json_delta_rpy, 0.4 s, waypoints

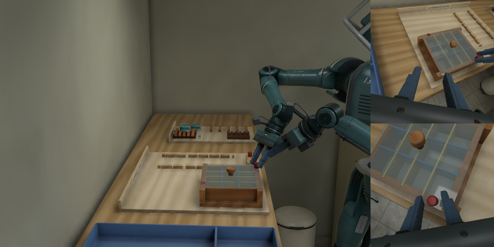R 457 -87 98, 52 19 -83, 36 -93 0, 31. L 489 185 240, 50 -57 -65, -75 -66 0, 40. Base. Camera 977 1452 702, -16 -95 -27, -99 17 -2

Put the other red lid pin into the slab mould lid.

{"right": {"position": {"x": -2.5, "y": -14.8, "z": 25.0}, "rotation": {"roll": -0.1, "pitch": 0.3, "yaw": -0.2}, "grip": 0.39}, "left": {"position": {"x": -0.7, "y": 1.0, "z": -0.1}, "rotation": {"roll": 0.7, "pitch": 0.4, "yaw": 0.1}}, "base": {"forward": 0.0, "left": 0.2, "turn_left": 0.0}}
